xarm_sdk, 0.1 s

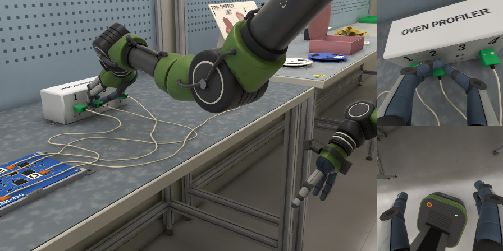R 431 -37 682, 21 34 -92, 33 -91 -26, 126, tips 0 -75 146, 12 74 147, -12 74 147. L 831 366 911, 67 33 -67, 22 -95 -24, 8, tips 0 15 144, 12 -1 141, -12 -19 146. Camera -178 629 1190, 83 -44 -33, -48 -88 -3
right.set_servo_cartesian([431.0, -37.3, 682.2, -164.3, -17.4, 15.1])
right.set_gripper_position(850)
right.move_thumb(0.0, -74.8, 145.6)
right.move_index(11.5, 73.6, 146.7)
right.move_middle(-11.5, 73.6, 146.7)
left.set_servo_cartesian([830.8, 365.6, 911.4, -160.3, -44.8, -0.9])
left.set_gripper_position(53)
left.move_thumb(0.0, 14.8, 143.9)
left.move_index(11.5, -1.3, 140.7)
left.move_middle(-11.5, -19.0, 146.3)

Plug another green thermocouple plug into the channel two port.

right.set_servo_cartesian([431.4, -37.2, 681.9, -164.3, -17.3, 15.1])
left.set_servo_cartesian([842.1, 369.3, 911.6, -160.2, -45.3, -1.1])
left.set_gripper_position(0)
left.move_thumb(0.0, -10.2, 130.9)
left.move_index(11.5, 5.7, 136.7)
left.move_middle(-11.5, 11.0, 132.3)
